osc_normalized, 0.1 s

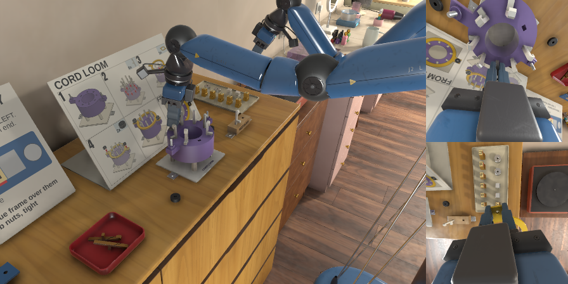R 599 -308 1194, 43 -8 -90, -18 -98 0, 23. L 753 85 1156, 14 0 -99, -5 100 0, 7. Camera 464 869 1676, 18 -80 -58, -97 -23 2

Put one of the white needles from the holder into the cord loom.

[0.000, 0.000, 0.000, 0.000, 0.000, 0.000, 0.80, 0.002, 0.000, 0.000, 0.000, 0.000, 0.000, 0.61]
